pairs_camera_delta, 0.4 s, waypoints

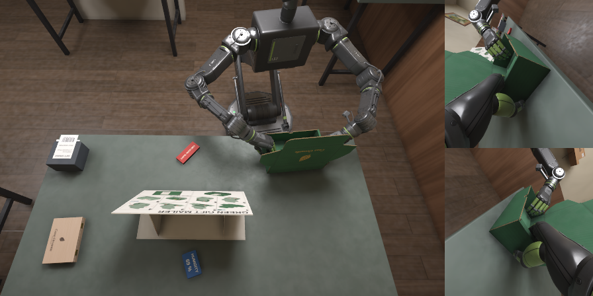R 188 28 1064, 17 74 65, 98 -17 -5, 3, tips 14 40 122, 19 58 124, 4 59 124, -12 61 121, -28 61 109. L 445 32 1074, -11 78 62, 99 4 12, 6, tips 16 -44 123, 21 -65 125, 4 -64 125, -13 -68 121, -27 -67 109. Base. Camera 1763, 1 -46 -89

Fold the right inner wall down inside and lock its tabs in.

R: position x=+0 y=+7 z=+17 rotation rx=-3.2 ry=+0.1 rz=+0.0 grip=-3 thumb thumb_x=+2 thumb_y=+11 thumb_z=-5 index index_x=+2 index_y=-6 index_z=-2 middle middle_x=+0 middle_y=-3 middle_z=-1 ring ring_x=+0 ring_y=-1 ring_z=+0 little little_x=+1 little_y=-2 little_z=-1 | L: position x=-1 y=+0 z=+0 rotation rx=+0.0 ry=-0.1 rz=+0.1 grip=-6 thumb thumb_x=+2 thumb_y=-8 thumb_z=-3 index index_x=+0 index_y=+2 index_z=+0 middle middle_x=+0 middle_y=+3 middle_z=-1 ring ring_x=+0 ring_y=+0 ring_z=+0 little little_x=+0 little_y=+0 little_z=+0 | base forward=+0 left=+0 turn_left=+0.0
